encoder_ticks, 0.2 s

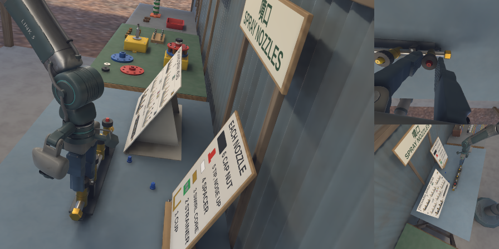R joints 40 69 65 -1 45 167, 562 -448 923, 0 -1 -100, -45 -89 1, 32. Torso joints 373. Base. Camera 580 -1077 1460, 29 83 -48, 96 -24 16
2503,2835,2786,2039,2563,3953,32,373,0,0,2048

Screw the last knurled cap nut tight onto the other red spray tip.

2503,2841,2777,2040,2572,3961,20,373,0,0,2048
